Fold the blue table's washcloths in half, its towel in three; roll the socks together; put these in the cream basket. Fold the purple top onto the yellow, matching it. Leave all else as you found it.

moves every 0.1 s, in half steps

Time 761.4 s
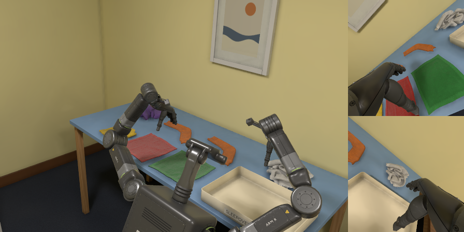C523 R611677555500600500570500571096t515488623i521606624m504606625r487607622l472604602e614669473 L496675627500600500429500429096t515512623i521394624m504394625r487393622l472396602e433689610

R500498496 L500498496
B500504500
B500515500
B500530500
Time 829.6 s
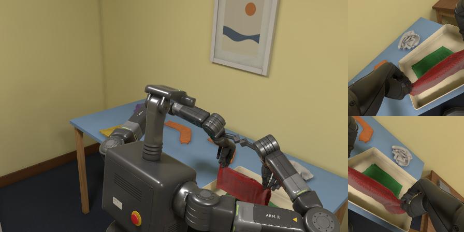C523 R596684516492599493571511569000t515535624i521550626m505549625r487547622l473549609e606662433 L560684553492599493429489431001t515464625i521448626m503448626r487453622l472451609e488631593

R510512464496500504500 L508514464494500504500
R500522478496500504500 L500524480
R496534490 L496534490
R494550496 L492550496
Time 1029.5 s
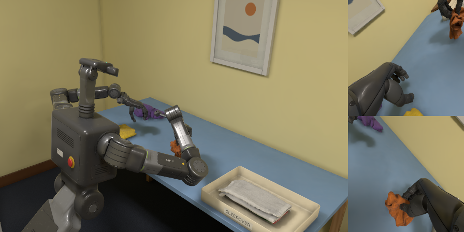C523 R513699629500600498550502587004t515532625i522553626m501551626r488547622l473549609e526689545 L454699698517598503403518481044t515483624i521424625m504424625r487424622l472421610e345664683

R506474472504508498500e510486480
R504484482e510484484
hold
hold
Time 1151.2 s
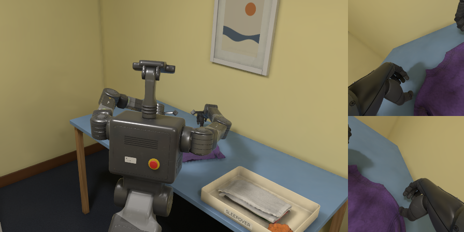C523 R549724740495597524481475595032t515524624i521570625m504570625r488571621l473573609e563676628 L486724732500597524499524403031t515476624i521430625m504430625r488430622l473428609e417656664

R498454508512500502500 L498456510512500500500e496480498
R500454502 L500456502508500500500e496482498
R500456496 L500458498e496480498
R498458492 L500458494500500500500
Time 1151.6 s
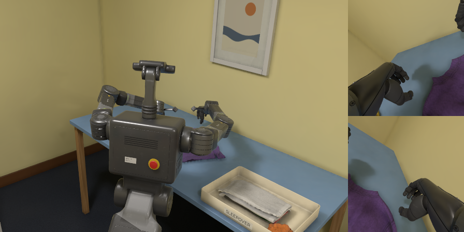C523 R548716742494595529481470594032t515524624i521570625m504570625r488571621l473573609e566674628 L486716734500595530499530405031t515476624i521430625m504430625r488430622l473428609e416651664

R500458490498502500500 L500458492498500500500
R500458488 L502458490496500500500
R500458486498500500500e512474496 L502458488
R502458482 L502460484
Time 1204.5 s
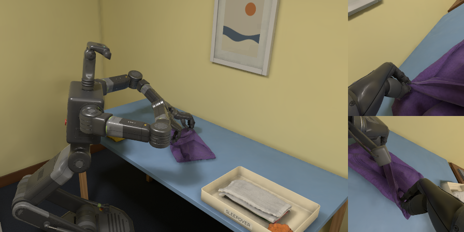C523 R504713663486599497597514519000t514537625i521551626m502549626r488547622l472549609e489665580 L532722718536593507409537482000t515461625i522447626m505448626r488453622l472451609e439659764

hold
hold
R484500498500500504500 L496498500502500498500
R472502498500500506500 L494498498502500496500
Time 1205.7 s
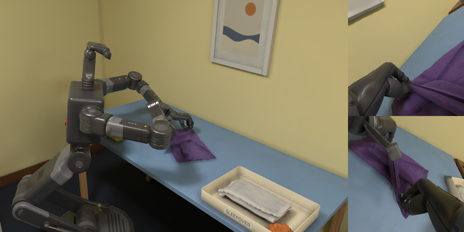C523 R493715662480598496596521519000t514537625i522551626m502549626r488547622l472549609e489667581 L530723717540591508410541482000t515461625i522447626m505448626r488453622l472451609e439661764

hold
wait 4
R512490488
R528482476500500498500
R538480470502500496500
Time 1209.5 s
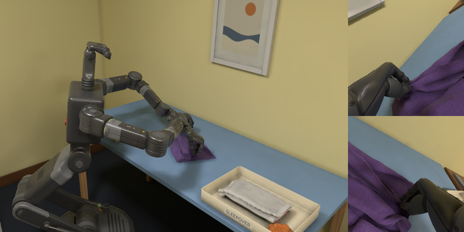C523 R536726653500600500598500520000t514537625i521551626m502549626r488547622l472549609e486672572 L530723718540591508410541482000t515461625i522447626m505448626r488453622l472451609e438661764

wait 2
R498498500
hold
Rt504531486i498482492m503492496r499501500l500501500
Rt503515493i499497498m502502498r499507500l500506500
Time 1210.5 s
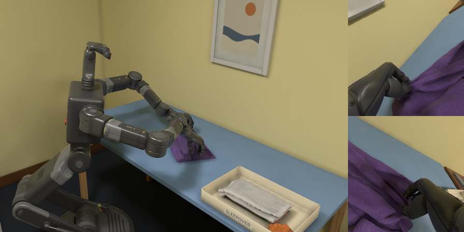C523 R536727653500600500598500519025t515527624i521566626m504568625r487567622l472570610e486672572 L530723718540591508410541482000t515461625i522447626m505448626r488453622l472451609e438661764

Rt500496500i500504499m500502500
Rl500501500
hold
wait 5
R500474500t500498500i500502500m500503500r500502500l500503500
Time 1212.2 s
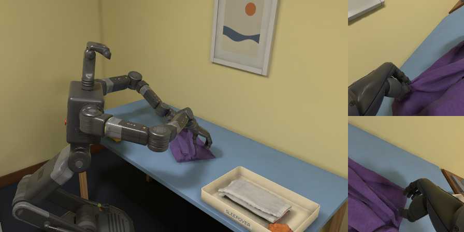C523 R545717654500600500598500520036t515521624i521572625m504573625r488573622l472575609e487667576 L531723718540591508410541482000t515461625i522447626m505448626r488453622l472451609e438661764

R556494504
R554494506
R550498506
R546508504500502502500
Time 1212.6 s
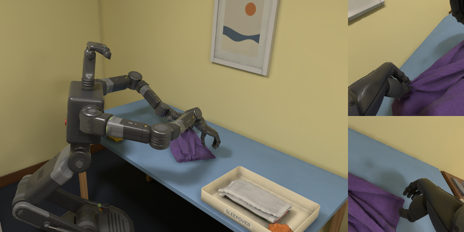C523 R556716655500600500598500520036t515521624i521572625m504573625r488573622l472575609e489667582 L531723718540591508410541482000t515461625i522447626m505448626r488453622l472451609e438661764

R540520504500502506500
R530530502498500508500
R520538502498500508500
R510544500498500506500e500514528
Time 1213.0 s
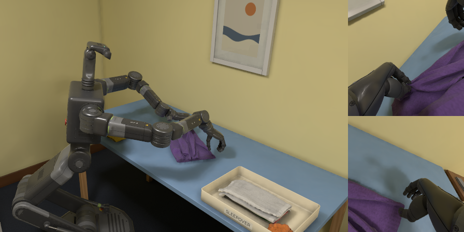C523 R563722655495600499598505519036t515521624i521572625m504573625r488573622l472575609e490669590 L531723718540591508410541482000t515461625i522447626m505448626r488453622l472451609e438661764

R502544500498500506500
R498528498
hold
hold
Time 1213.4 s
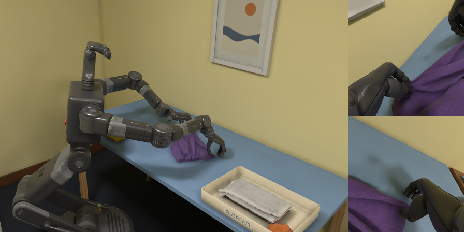C523 R563728655492600498598508519036t515521624i521572625m504573625r488573622l472575609e490671593 L530723718540591508410541482000t515461625i522447626m505448626r488453622l472451609e438660764

hold
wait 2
R498500500502500498500
R496504500
R494506498502500496500
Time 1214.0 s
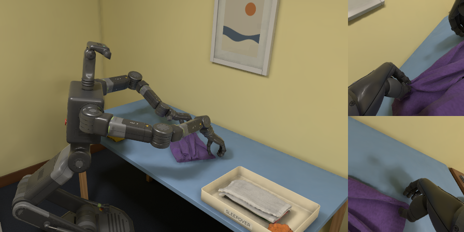C523 R563729655493600499598507519036t515521624i521572625m504573625r488573622l472575609e489672592 L530723718540591508410541482000t515461625i522447626m505448626r488453622l472451609e438660764

R494506498
R496504498500500496500
R496500500500500498500
hold
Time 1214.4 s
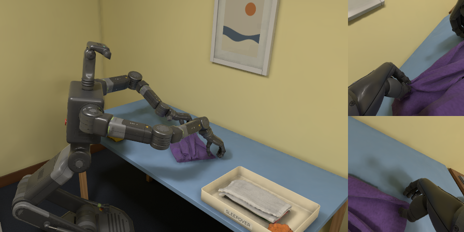C523 R562730655495600499598505520036t515521624i521572625m504573625r488573622l472575609e489673590 L530723718540591508410541482000t515461625i522447626m505448626r488453622l472451609e438660764

hold
hold
Rt500505500i500495500m500495500r500494500l500495500
hold
Ri500495500m500495500r500494500l500495500
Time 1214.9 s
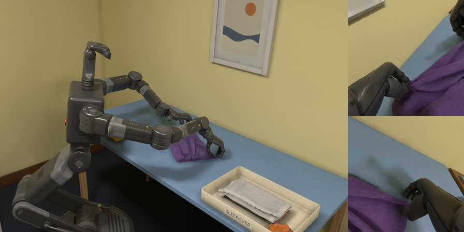C523 R562730655495600499598505520028t515525624i521568625m504568625r488568622l472571609e489673590 L530723718540591508410541482000t515461625i522447626m505448626r488453622l472451609e438660764

Rt500504500i500495500m500495500r500494500l500495500
Rt500503500i500495500m500495500r500494500l500495500
Rt500503500i500495500m500494500r500494500l500495500
Rt500504500i500495500m500494500r500494500l500495500
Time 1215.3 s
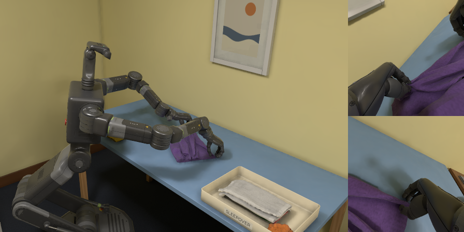C523 R562730655495600499598505520018t515529624i521562625m504562626r488561622l472565609e489673590 L530723718540591508410541482000t515461625i522447626m505448626r488453622l472451609e438660764

Rt500504500i500495500m500494500r500494500l501495500
Rt500504500i500495500m500494500r500494500l501495500
Rt500504500i500494500m500494500r500494500l500495500
Rt500504500i500494500m500494500r500494499l500495500
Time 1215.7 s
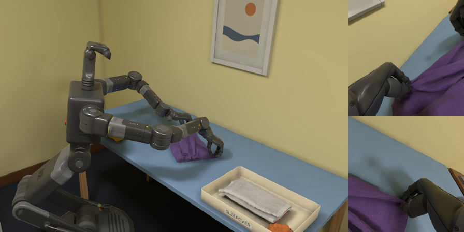C523 R562730655495600499598505520006t515534624i521556626m504555626r487553622l472559609e489673590 L530723718540591508410541482000t515461625i522447626m505448626r488453622l472451609e438660764

Rt500504500i500494500m500494500r500494499l500495500
Rt500504500i500494499m500494499r500495500l500495500
Rt500505500i500494498m500495499l500495500
Rt500505500i500495499l500495500
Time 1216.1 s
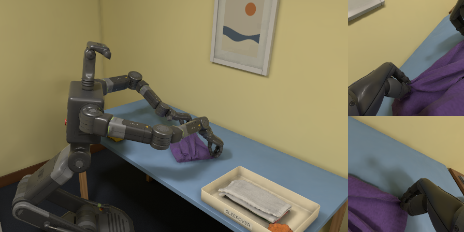C523 R562730655495600499598505520000t515536625i521550625m504549626r487548622l472553609e489673590 L530723718540591508410541482000t515461625i522447626m505448626r488453622l472451609e438660764

Rt500507500l500496500
Rt500508498i499498499
Rt501520492i498490496m501493497
Rt503531486i498484493m501490495
Rt504534483i498481491m501489494
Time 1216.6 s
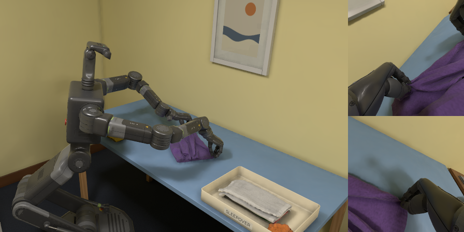C523 R562730655495600499598505520000t515539625i520551626m504548626r487547622l472549609e489673590 L530723718540591508410541482000t515461625i522447626m505448626r488453622l472451609e438660764

Rt504533484
hold
hold
Ri497481491
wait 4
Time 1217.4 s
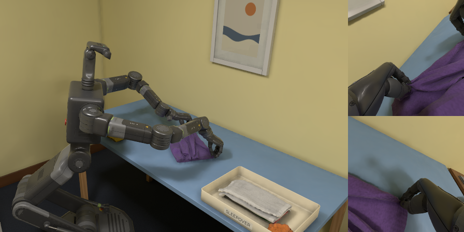C523 R562730655495600499598505520000t516540625i522551626m507549626r487547622l472549609e489673590 L530723718540591508410541482000t515461625i522447626m505448626r488453622l472451609e438660764

R492486498502500492500
R486474496504500486500
R480470494504500482500
R476476494504500480500
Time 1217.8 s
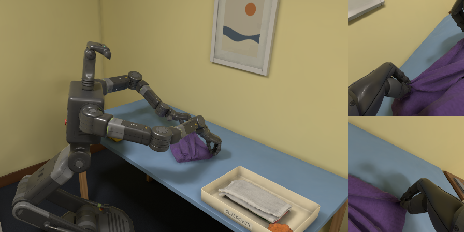C523 R560726655504600501598495520000t516540625i522551626m507549626r487547622l472549609e489672585 L530723718540591508410541482000t515461625i522447626m505448626r488453622l472451609e438660764

R474482494504500478500
R470488494504500476500e490504458
R466492492504500474500e490506460
R464494492506500472500
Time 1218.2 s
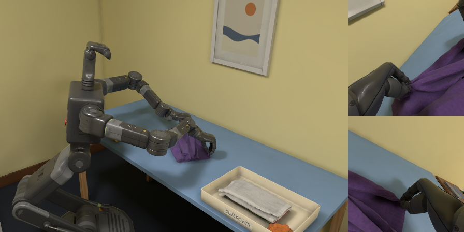C523 R556724654519598504596480519000t516540625i522551626m507549626r487547622l472549609e487673576 L531723718540591508410541482000t515461625i522447626m505448626r488453622l472451609e438661764

R464496492506500472500
R464498494506500474500
R464502494506500474500
R466504494504500474500
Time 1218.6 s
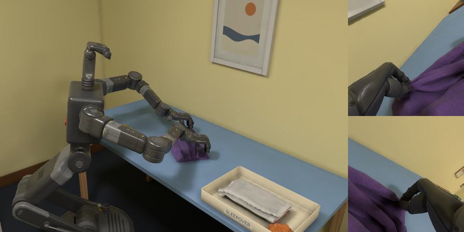C523 R549724652539592508590460518000t516540625i522551626m507549626r487547622l472549609e484677569 L530723718540591508410541482000t515461625i522447626m505448626r488453622l472451609e438661764

R466508494504500474500
R468510494504500474500
R478508496504500482500
hold
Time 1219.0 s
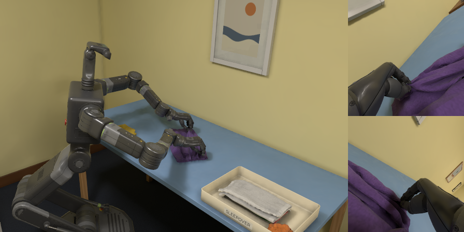C523 R544725652552585511583447516000t516540625i522551626m507548626r487547622l472549609e481683566 L530723718540591508410541482000t515461625i522447626m505448626r488453622l472451609e439661764

hold
hold
hold
R492498498500500502500e502490500 L496500498
R486496496498500504500e502490498 L492504498500500504500
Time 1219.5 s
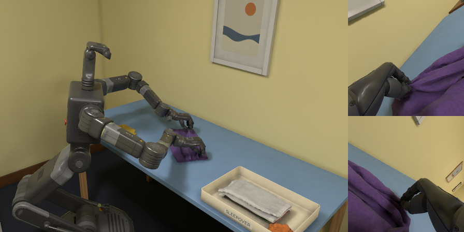C523 R544725651551585510584447516000t516540625i522551626m507548626r487547622l472549609e481683566 L530723718540591508410541482000t515461625i522447626m505448626r488453622l472451609e439661764

R482496496498500506500e500492496 L490506498
R484496498498500506500 L492506500498500504500
R490496498
L498500500500500502500
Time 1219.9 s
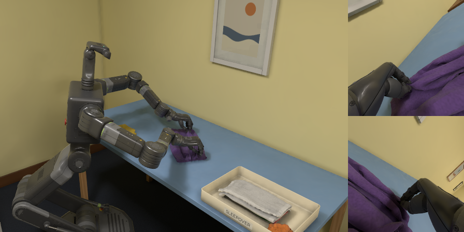C523 R541725651549587509585450517000t516540625i522551626m507548626r487547622l472549609e480682565 L529725718537592507409538482000t515461625i522447626m505448626r488453622l472451609e438661764

R496498500
hold
hold
Rt502529486i497483493m498491495r500501500l500501500 Lt504470486i498519492m500508496r499499500l500498500
Rt501514493i498496497m498500497r500507500l498507501 Lt502485493i499508496m500500498r499493500l499494501
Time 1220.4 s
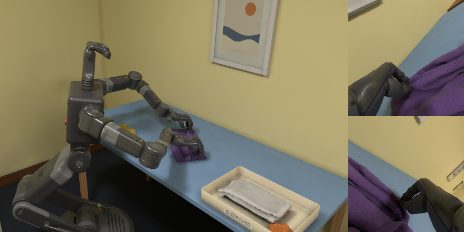C523 R541725651549587509585450517000t516540625i522551626m506548626r487547622l472549609e480682565 L529724717537593508409538482000t514461625i521447626m504448626r488453622l472451609e439660764

Rt499494499i499510500m498511500r500515500l499516501 Lt501504499i500492500m500489500r499483500l499483501
Rt499485500i499516499m500515500r500517501l500518500 Lt501513500i501491499r499482500l500482500
Rt500482501i499515499m500513499r500511500l501511499 Lt501515500i500485499m500487500r501487500
Rt500488501m500511500r500508500l501506499 Li500490499m500492500r501493500l501494499
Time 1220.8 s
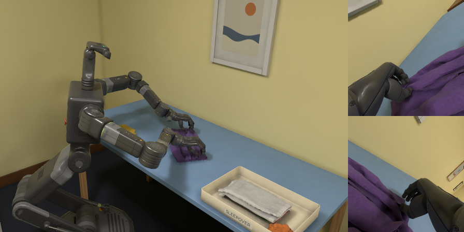C523 R541725651549587509585450517018t515530624i521565625m504562625r487564622l471567610e480682565 L529724717537593508409538482018t515470624i521438625m504436625r487435622l472433610e439660764

Rt500496500i500503500m500506500r500504499l501503499 Lt500504500i500495500m500496500l501497500
Rm500503501l501502500
Lt500499500l500499500
Lt500499500
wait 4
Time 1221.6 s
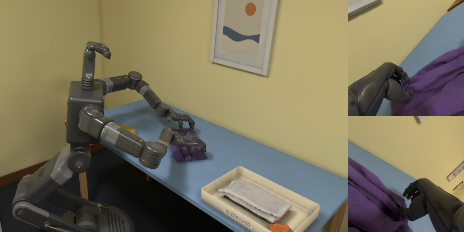C523 R541725651549587509585450517026t515526624i521568625m504567625r487568621l473570609e480682565 L529724717537593508409538482026t515474624i521433625m504432625r488432622l472430609e439660764

R502496500498500512500 L498496500498500508500
R504494500496500526500 L500496500496500516500
R504492500494500532500 L500494500494500522500
R500494500492500534500 L500494500496500522500e512470488
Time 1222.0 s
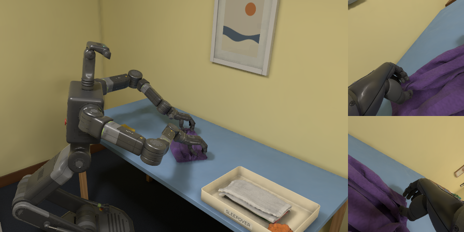C523 R541725651536593507591463518026t515526624i521568625m504567625r487568621l473570609e482679566 L529724717528596506406529481026t515474624i521433625m504432625r488432622l472430609e439658763

R500492500492500534500 L498490500496502522500
R500490500494500534500e514468518 L498490500496500522500
R500492500494500534500e512468518 L496490500496500522500
R498492500494500534500 L496490500496500522500
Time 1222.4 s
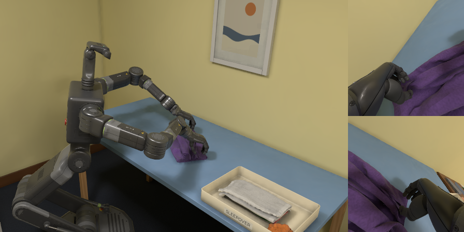C523 R541724651511599502598489519026t515526624i521568625m504567625r487568621l473570609e484673569 L528723717512599502403512481026t515474624i521433625m504432625r488432622l472430609e441652761

R494492500494500534500 L494490500496500522500
R492490500494500534500 L492488498494500524500
R484490498494500534500 L486484496494500524500
R478490496494500532500 L482480496494500524500
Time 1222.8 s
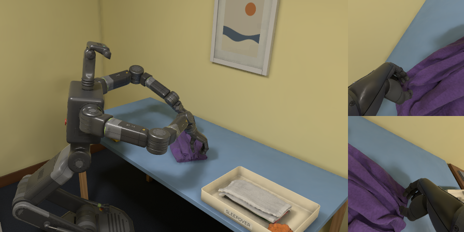C523 R538723650487599498597513519026t515526624i521568625m504567625r487568621l473570609e486669574 L526721717495600499402495481026t515474624i521433625m504432625r488432622l472430609e443649759

R476486494494500522500 L478478498496500520500
R478484490496500514500 L478478498498500514500
R480480486500500504500 L476476500
R480476482502500496500 L476474502500500500500e488482510
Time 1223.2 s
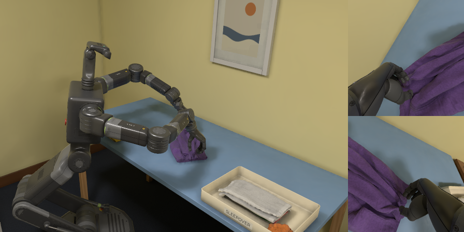C523 R534720648479598496596521519026t515526624i521568625m504567625r487568621l473570609e487668574 L521717717487599497403487481026t515474624i521433625m504432625r488432622l472430609e442646759

R480470482502500492500 L474470502e482478514
R480468482500500492500 L474470504500500496500
R480462484500500492500 L474466506
R480460482502500492500 L474466508502500498500
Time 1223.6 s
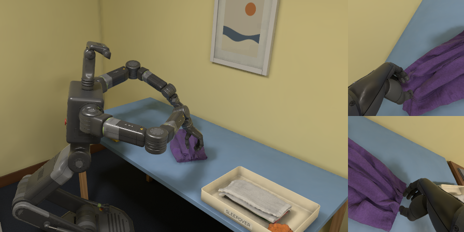C523 R530714645485599497597516519026t515526624i521568625m504567625r487568621l473570609e485665568 L517711718489599497402489481026t515474624i521433625m504432625r488432622l472430609e438642763

R482454480502500492500e490478470 L474462508502500498500
R482452476502500492500e490474472 L474462508
R484448476500500492500 L472458510500500498500
R484448478502500494500 L472460512500500498500
